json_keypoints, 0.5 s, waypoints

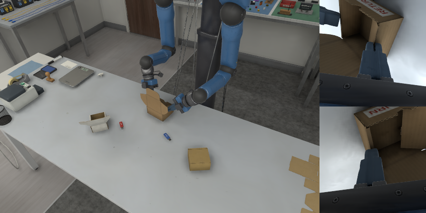R 389 -66 73, 26 34 -90, -3 94 35, 0. L 380 70 68, 23 -72 -66, -2 67 -74, 2. Base. Camera 1105 704 992, -52 -51 -68, -66 75 -6
{"right": {"points": [357.3, -107.2, 180.8, 388.8, -75.2, 69.0, 388.3, -56.5, 76.0]}, "left": {"points": [352.6, 156.0, 147.3, 379.8, 77.1, 60.4, 380.2, 62.7, 76.3]}, "base": [0.0, 0.0, 0.000]}

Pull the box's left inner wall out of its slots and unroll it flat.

{"right": {"points": [357.9, -106.1, 169.4, 388.7, -74.7, 57.3, 388.2, -55.9, 64.2]}, "left": {"points": [353.7, 153.6, 142.2, 380.6, 80.0, 49.6, 381.3, 55.6, 76.2]}, "base": [0.1, -0.3, 0.000]}
